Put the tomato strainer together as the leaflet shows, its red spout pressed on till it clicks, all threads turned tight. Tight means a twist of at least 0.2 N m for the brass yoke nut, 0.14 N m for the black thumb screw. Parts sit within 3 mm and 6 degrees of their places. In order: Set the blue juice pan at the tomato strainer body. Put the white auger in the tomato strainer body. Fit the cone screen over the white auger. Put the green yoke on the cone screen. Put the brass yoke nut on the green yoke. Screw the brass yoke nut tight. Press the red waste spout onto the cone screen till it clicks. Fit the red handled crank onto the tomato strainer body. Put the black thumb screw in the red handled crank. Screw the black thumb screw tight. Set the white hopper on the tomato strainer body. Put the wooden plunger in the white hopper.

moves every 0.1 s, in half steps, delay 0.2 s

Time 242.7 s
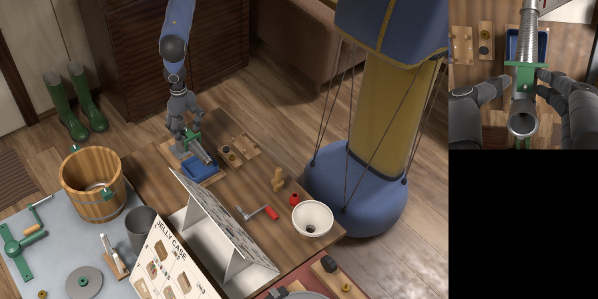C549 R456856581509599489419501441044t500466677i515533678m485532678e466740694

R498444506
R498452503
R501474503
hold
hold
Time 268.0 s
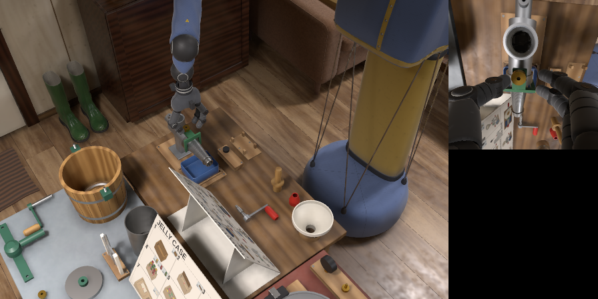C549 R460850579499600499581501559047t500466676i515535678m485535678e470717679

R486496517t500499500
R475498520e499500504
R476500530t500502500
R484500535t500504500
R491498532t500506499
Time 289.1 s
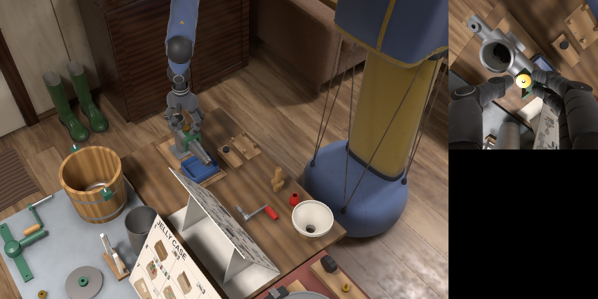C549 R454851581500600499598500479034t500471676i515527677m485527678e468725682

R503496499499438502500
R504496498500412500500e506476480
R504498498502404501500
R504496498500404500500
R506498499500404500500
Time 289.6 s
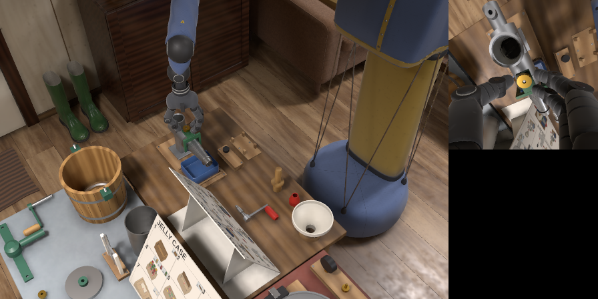C549 R454851581500600499596500526033t500472677i515527678m485527678e469720680

R503496499499426502500e506478487
R503496502499464502500
R504496501
hold
hold
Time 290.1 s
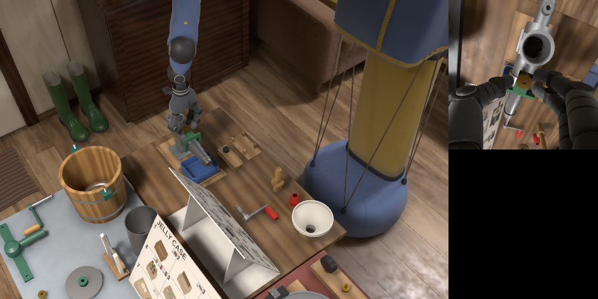C549 R455851581499600499563501578033t500472677i515527678m485527678e470715678

Rt500506500i500495500m500494500
hold
Rt500506500i500495500m500494500
Rt500506500i500495500m500494500
Rt500506500i500495500m500494500
Rt500500499i500495500m500494500
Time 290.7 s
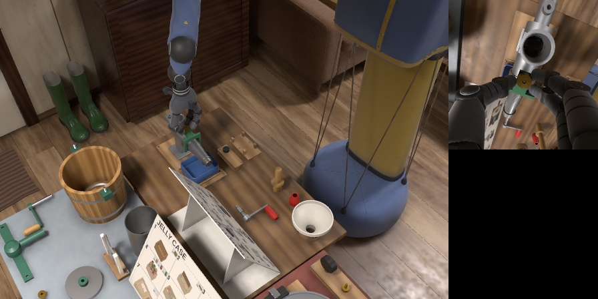C549 R455851581499600499563501577021t500478677i515522678m485521678e470715678

Rt500502499i500499500m500498499
Rt500514495i500492497m500491496
Rt500525489i500484493m500483492
Rt500528487i500481492m500480492
R503496502500522500500t500529485i500479491m500479490
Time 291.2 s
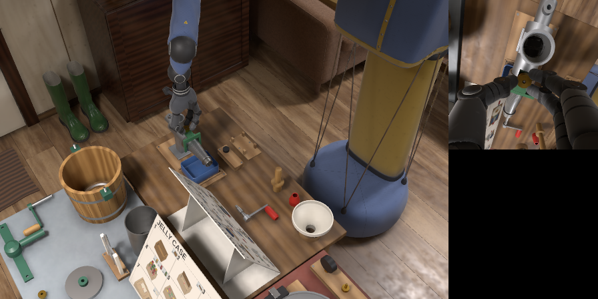C549 R454851581499600499563501577014t500481677i515518678m485516678e470715678

R503494502500560500500t500530485i500478491m500478490
R503496502500588500500
R502496504501598498500m500481492e494536506
R503496502501600498500
R506496499500600500500i500482492m500476490
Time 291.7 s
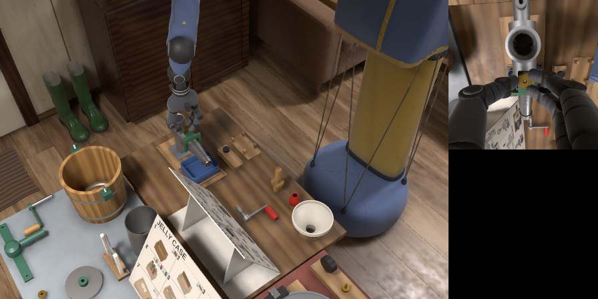C549 R454851581500600499595501532012t500482676i515515677m485517678e469721681

R507496497500578500500
R506496494500538500500i500488494m500472487
hold
hold
Rt500522489i500493496m500477491
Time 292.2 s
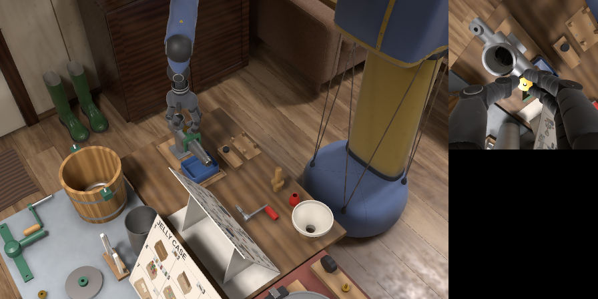C549 R454851582500600499598500480010t500483676i515510676m485520679e468726683

Rt500508497i500497499m500492498
Rt500499500i500501500m500501500
Rt500498500i500502500m500502500
Rt500498500i500503500m500503500
Rt500498500i500503500m500505500
Rt500490499i500515500m500510499
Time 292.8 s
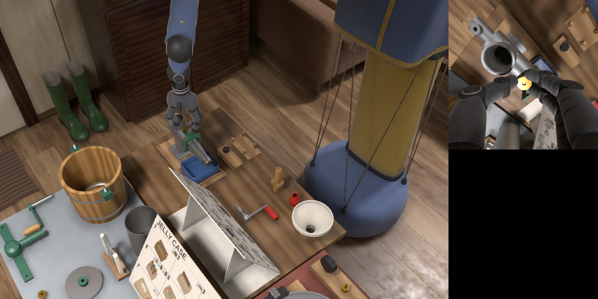C549 R454851582500600500598500479016t500479677i515513677m485521679e468726683

Rt500488499i500518501m500507499
Rt500492500i500517501
Rt500499500i500506501
Ri500500501
Ri500497500
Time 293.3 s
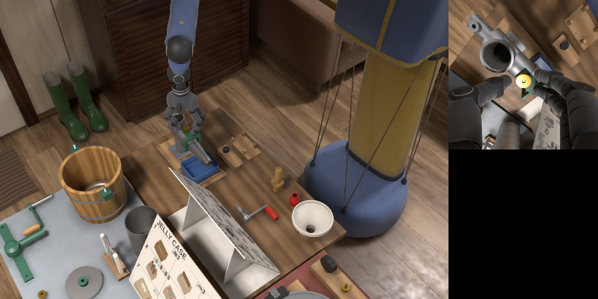C549 R454851581500600499598500479041t500467676i515532678m485530678e468726683

Ri500498500
hold
hold
R503472499t500491500i500509500m500509500e502484497
R506450499500502500500t500490500
R519446496500510500500
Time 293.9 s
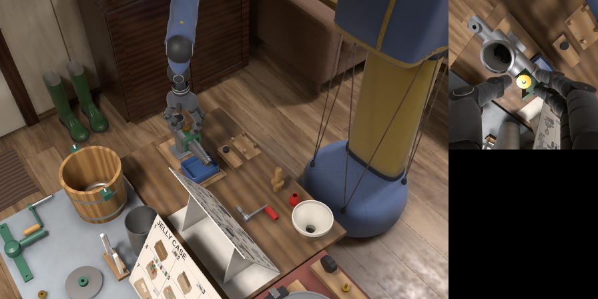C549 R454851581500600499598500479039t500469676i515530678m485530678e468724683

R537460491500518500500t500497500m500503500
R551480483502526501500
R562502478502534501500m500501500e504500472
R566512479500536500500e507488467
R567510477500536500500e505498474
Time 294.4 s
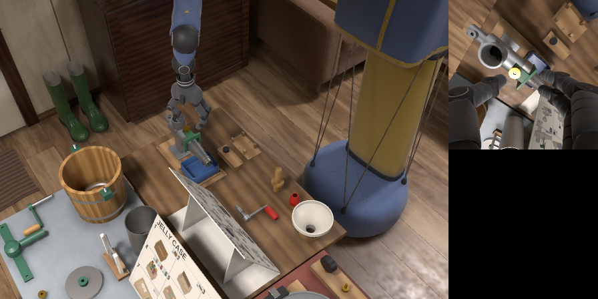C549 R463841579499600499593500464057t500459676i515539678m485539678e469721681

R569510478501536498500e503516473
R567512477499536497500e502522475
R567512474498536499500
R567514474500536500500
R568516473500536500500
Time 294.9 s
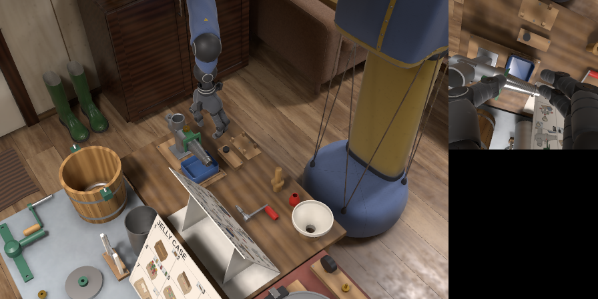C549 R480845573500600499575500434057t500459676i515539678m485539678e470722674

R569518471500536500500e511510454
R569518471500536500500e515496448
R571518472500536500500e513504454
R568520473498536499500e511524462
R568520473499536497500e511532462
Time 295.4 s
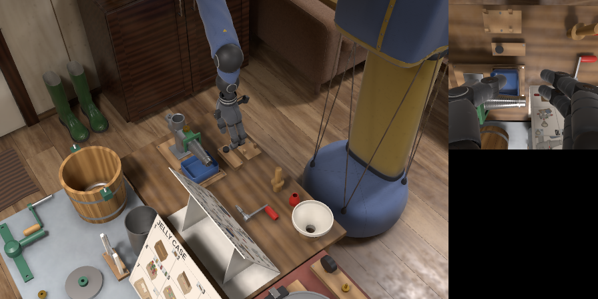C549 R498851565499600500548500412057t500459676i515539678m485539678e474725661

R568520473501536498500
R571522472500534500500
R572522471500534500500
R569522471500536500500
R567520470500536500500e518532454
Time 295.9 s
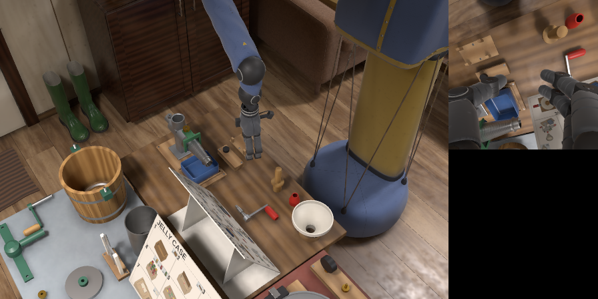C549 R517857558500600500516500401057t500459676i515539678m485539678e478733649

R566522472500536500500e522530452
R564522468499536502500
R566528469500536500500
R561528466498536499500
R557530463497536501500
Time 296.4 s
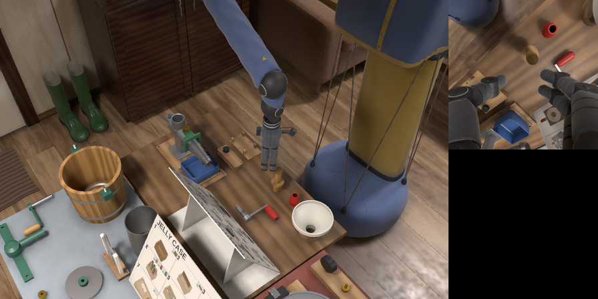C549 R534864549500600500481500402057t500459676i515539678m485539678e484742635

R555530460499536502500e534536448
R552534457500536500500
R548536455500534500500
R541536455500532500500
R532532466499524502500
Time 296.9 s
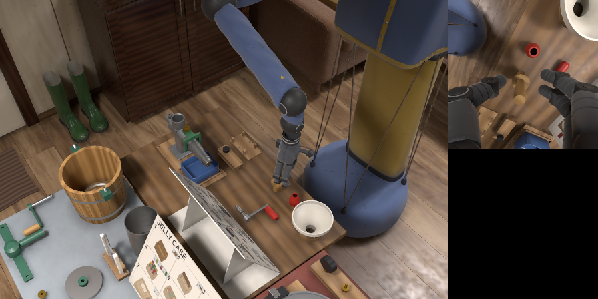C549 R549873539500600500449500414057t500459676i515539678m485539678e494753622

R523520476497516501500
R512508489497508501500
hold
R503498499
hold
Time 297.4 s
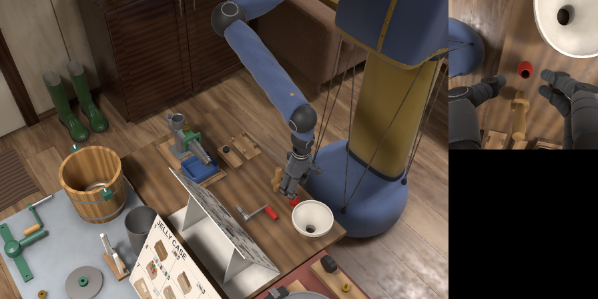C549 R555880532500600500435499424057t500459676i515539678m485539678e498759617

R503504499
R501524498
R502548497
R504562498
R501562498500500500500e513538494
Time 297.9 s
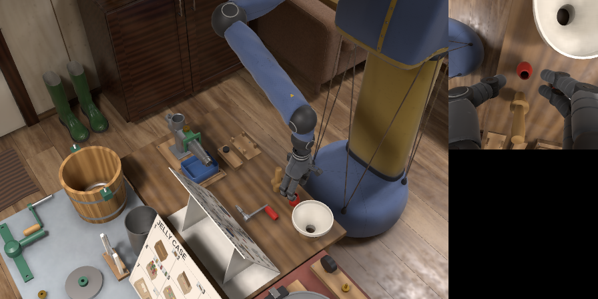C549 R555883531500600499435499424057t500459676i515539678m485539678e500763617

R501550498
R500532500
R502514501
hold
hold
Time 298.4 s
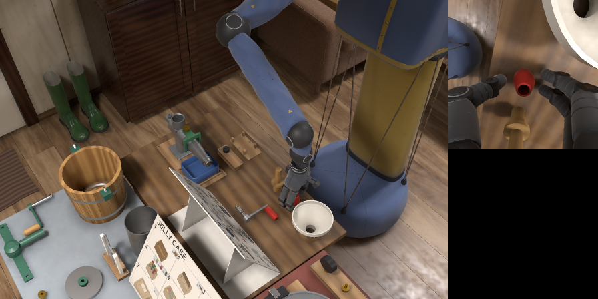C549 R554897531500600500435500424057t500459676i515539678m485539678e502770616

Rt500504500i500496500m500496500
Rt500505500i500495500m500495500
Ri500495500m500495500
Rt500505500i500495500m500495500
Rt500505500i500495500m500495500
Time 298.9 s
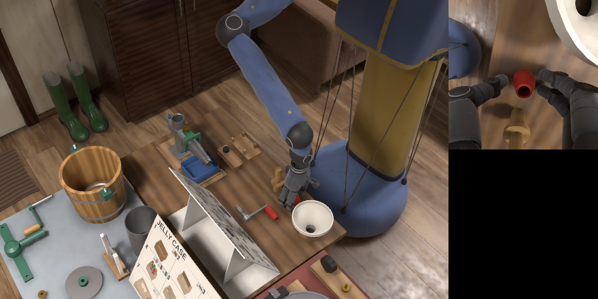C549 R554897531500600499435500424049t500463676i515535678m485535678e502770616

Rt500505500i500495500m500495500
Rt500505500i500495500m500495500
Rt500504500i500495500m500495500
Rt500504500i500495500m500495500
Rt500499500i500495500m500499500
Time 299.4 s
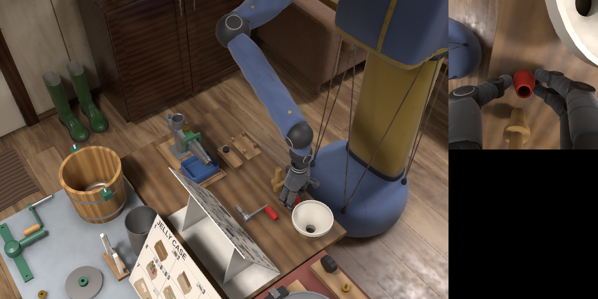C549 R554897531500600499435500424035t500471676i515527678m485528678e502770616

Rt500499500i500495500
Rt500511497i500493498m500491498
Rt500522492i500487495m500484495
Rt500521493i500488495m500486495
R503494499t500521492i500486495m500483494
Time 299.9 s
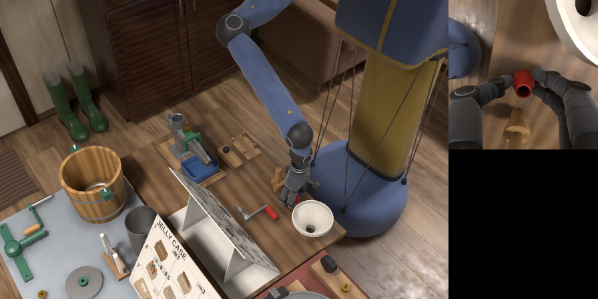C549 R554897531500600499435500424030t500472676i515523678m485526678e502770616

R503474502
R503450502
R506424506e486452503
R507404512
R507392514t500522492i500485495m500482494
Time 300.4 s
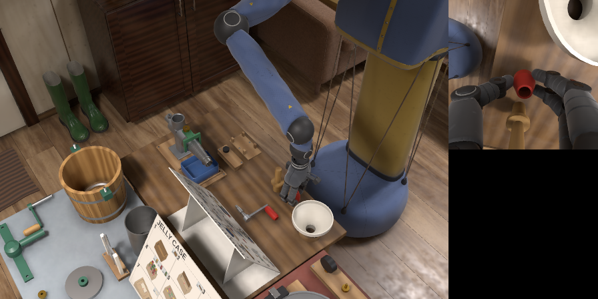C549 R555888532500600499435499424029t500473676i515523678m485526678e499764617

R506396520503498499500t500525491i500483494m500479493e482436512
R496406536503494499500t500527489i500480493m500477492e476406518
R486418555502492501500t500528488i500479492m500476491e470408535
R472440575503490499500
R460462584e449486579
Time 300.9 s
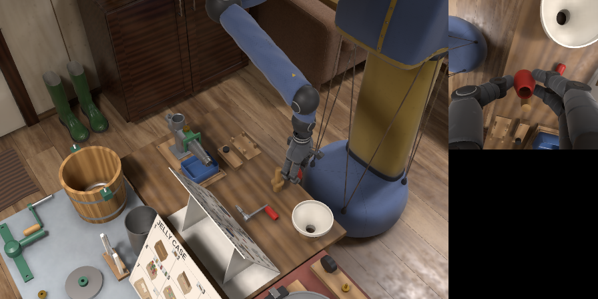C549 R554862541499600499438499422028t500474676i515523677m485526678e492743623

R450500587501502498500e446518589
R444522578501512498500
R451550564503516499500
R460572546502514501500t500523491i500483494m500479493
R477590528502510501500t500521492i500485495m500481494e491560528
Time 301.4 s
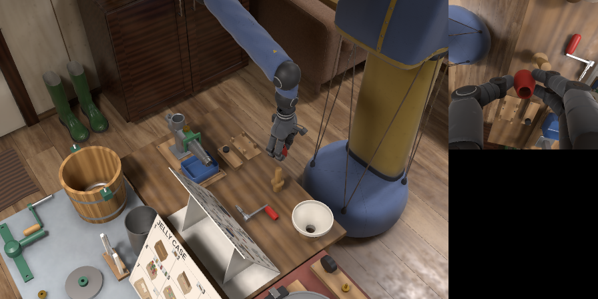C549 R540863561500600499435500424028t500474676i515523677m485526678e480745644

R490598512e502560508
R493596503t500524490i500483493m500479492e507560500
R497586501t500527488i500480492m500477491e508556498
R499566502t500528488i500479492m500475491
R501548503
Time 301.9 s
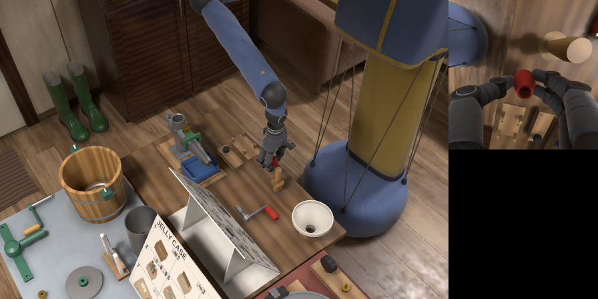C549 R535889565500600500431500427028t500474676i515523677m485526678e480761647

R501530498
R506520499t500523491i500483494m500479493
R504508501t500519493i500486495m500482494
hold
Rt500523491i500484494m500480493
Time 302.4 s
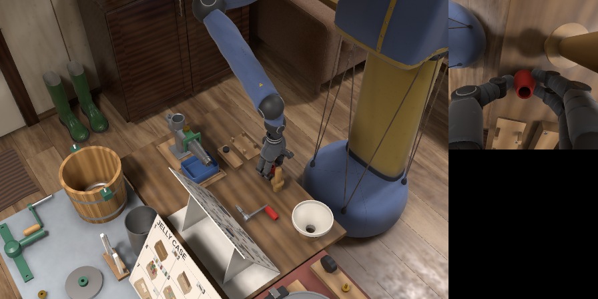C549 R535897565500600500431500427029t500474676i515523677m485526678e481767647

Rt500526489i500482493m500478492
Rt500521492i500485495m500482494
Rt500507498i500495499m500494499
Rt500499500i500501500m500501500
Rt500498500i500502500m500502500
Rt500497500i500503500m500503500
Rt500496500i500504500m500504500
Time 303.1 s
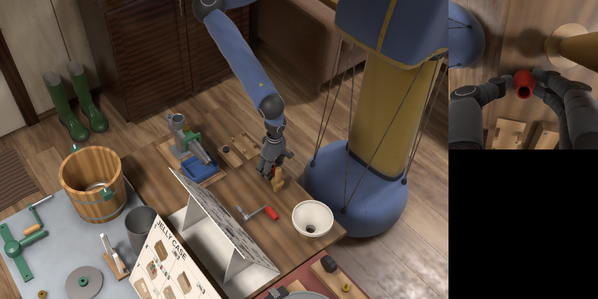C549 R535898565500600500431500427033t500471676i515524678m485528678e481767647

Rt500488500i500515500m500511500
Rt500491500i500513500
Ri500509500
Rm500502500
R503494499
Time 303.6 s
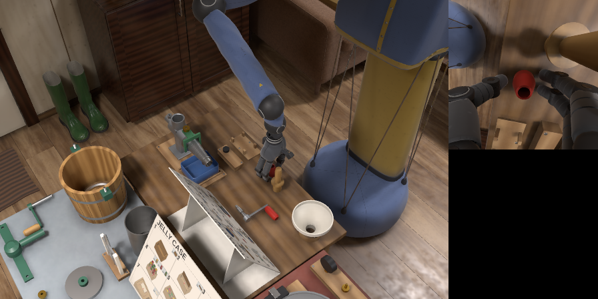C549 R535898565500600500431500427056t500460676i515538678m485539678e481767647

R502480501496502499500
R501466503488506500500
R501474506478514497500
R502490508473518494500e469514592
R500498512469518492500
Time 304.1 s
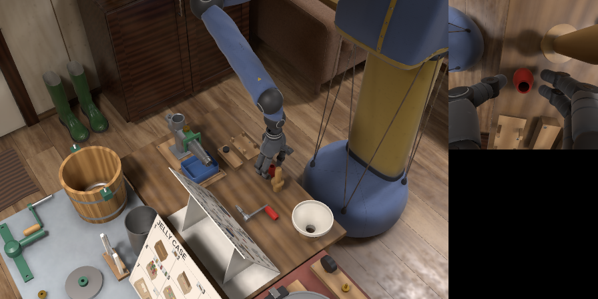C549 R535893565501600491428494431056t500460676i515539678m485539678e477766655

R499498509467518493500
R501500510467518493500
R501500510466518490500
R501500513465518487500e492542629
R500498514465518487500e499544629
